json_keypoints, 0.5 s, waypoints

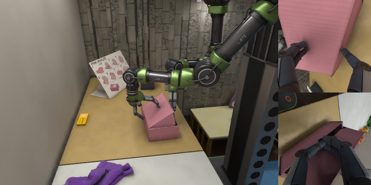R 399 -5 105, 18 62 -77, 22 73 64, 0, tips 0 -5 143, 12 4 146, -12 3 145. L 529 3 106, -63 -4 -78, 77 5 -63, 93, tips 0 55 145, 12 -56 147, -12 -56 147. Base. Camera 665 873 643, -9 -90 -43, -99 11 -4
{"right": {"points": [377.7, -79.0, 197.1, 396.8, -12.3, 98.7, 401.2, 2.4, 111.5], "thumb": [0.0, -4.9, 143.2], "index": [11.5, 3.6, 146.0], "middle": [-11.5, 2.7, 145.3]}, "left": {"points": [604.6, 7.8, 199.1, 572.9, 5.9, 70.2, 485.2, 0.7, 141.7], "thumb": [0.0, 54.6, 145.3], "index": [11.5, -55.6, 146.7], "middle": [-11.5, -55.8, 146.6]}, "base": [0.0, 0.0, 0.000]}

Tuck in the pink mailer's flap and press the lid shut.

{"right": {"points": [352.2, -81.2, 197.0, 371.4, -14.4, 98.7, 375.7, 0.3, 111.5], "thumb": [0.0, -5.1, 144.3], "index": [11.5, 2.7, 146.1], "middle": [-11.5, 3.6, 145.5]}, "left": {"points": [565.9, 5.4, 202.3, 571.0, 5.3, 69.7, 466.7, -0.5, 114.3], "thumb": [0.0, 56.5, 145.9], "index": [11.5, -55.1, 146.2], "middle": [-11.5, -55.7, 146.6]}, "base": [0.2, -0.2, 0.000]}
